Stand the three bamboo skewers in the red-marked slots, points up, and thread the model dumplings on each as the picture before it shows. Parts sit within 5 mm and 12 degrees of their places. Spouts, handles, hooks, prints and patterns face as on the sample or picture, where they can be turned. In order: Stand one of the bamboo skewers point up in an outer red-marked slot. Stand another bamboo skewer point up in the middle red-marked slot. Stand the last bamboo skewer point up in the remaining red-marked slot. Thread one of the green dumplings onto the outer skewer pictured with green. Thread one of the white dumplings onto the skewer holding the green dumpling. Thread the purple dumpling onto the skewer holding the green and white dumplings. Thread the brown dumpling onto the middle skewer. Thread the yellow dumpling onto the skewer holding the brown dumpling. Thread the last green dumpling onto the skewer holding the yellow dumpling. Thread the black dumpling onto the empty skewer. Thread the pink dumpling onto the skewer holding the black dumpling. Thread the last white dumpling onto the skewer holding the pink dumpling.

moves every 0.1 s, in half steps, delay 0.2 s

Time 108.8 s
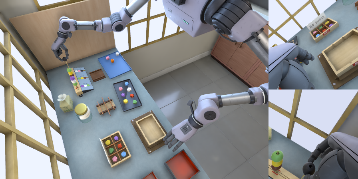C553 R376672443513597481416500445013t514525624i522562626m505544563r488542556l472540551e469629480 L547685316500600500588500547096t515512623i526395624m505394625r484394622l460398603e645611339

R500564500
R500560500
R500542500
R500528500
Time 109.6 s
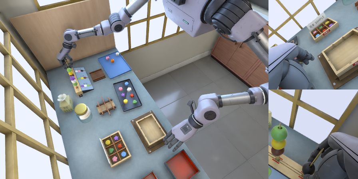C553 R376691443513597481416500445014t516525624i522562626m505545563r488543556l472540551e467628477 L547685316500600500588500547096t515512623i526395624m505394625r484394622l460398603e645611339

Rt501509498i499491497
R500502498500498500500t501503499i500497499
Rt500499500i500501500
hold
Rt500499500i500501500
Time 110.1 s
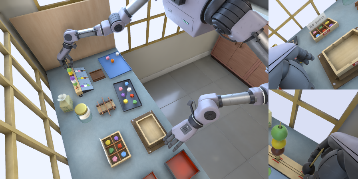C553 R376691443513597481417500445015t516524624i522563626m505545562r488543556l472540551e467627477 L547685316500600500588500547096t515512623i526395624m505394625r484394622l460398603e645611339

R500496502
R500482502t500497500i500503500
R500462500500502500500t500494500i501508500m500499503r500499503l500499502
R500432500t500491500i501511500m500498507r500497506l500499504
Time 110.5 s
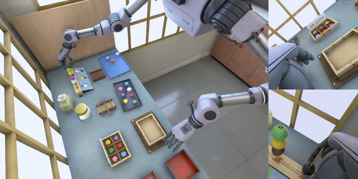C553 R376690443513597481417500445017t516523624i522565626m505545563r488543556l472540551e467628477 L547685316500600500588500547096t515512623i526395624m505394625r484394622l460398603e645611339

R502412502i501510500m500499508r500497507l500499504
R514406511t500497500m500499507r500498506l500499505
R535416523502502500500m500500505r500500504l500499504
R566462542502504500500t499501500r500500503l500499503
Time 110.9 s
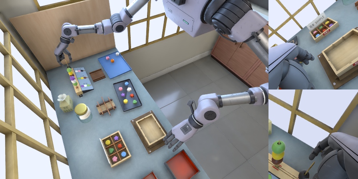C553 R376674443512597481416500446030t516514624i523576626m505543570r489540562l473539555e470631481 L547685316500600500588500547096t515512623i526395624m505394625r484394622l460398603e645611339

R588514557502506500500
R602540566502506500500l500500501
R602544566504506500500t500501500m500500501
R600544566504508500500
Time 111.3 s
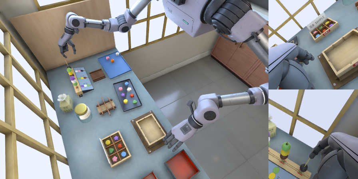C553 R391669453510598482414500449030t515515624i523577626m505543574r489540566l473538559e484642499 L547685316500600500588500547096t515512623i526395624m505394625r484394622l460398603e645611339

R598542564504508502500
R600544564504508502500
R600544566504508500500
R596546562502508500500
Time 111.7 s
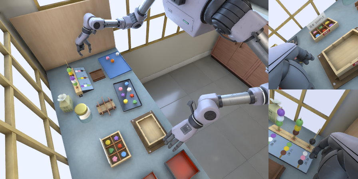C553 R412678468507599485411499454029t515516624i523577626m505543574r489540566l473538559e506644523 L546685316500600500588500547096t515512623i526395624m505394625r484394622l460398603e645611339

R592550559502506500500
R578560551502506500500
R559564538502504500500
R537558521502502500500
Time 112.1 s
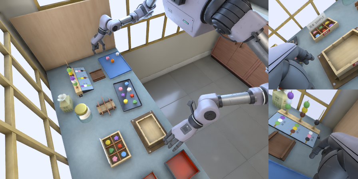C553 R432688481506599487409500459029t515516624i523577626m505543574r489540566l473538559e523636542 L547685316500600500588500547096t515512623i526395624m505394625r484394622l460398603e645611339

R516544511
R504522504
hold
R500500500
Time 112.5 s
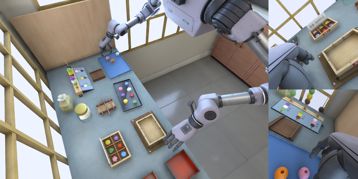C553 R439699486505599488408500460029t515516624i523577626m505543574r489540566l473538559e529638540 L547685316500600500588500547096t515512623i526395624m505394625r484394622l460398603e645611339

hold
hold
hold
R498516500t500503500i499496500
R496530500t500505500i499494500
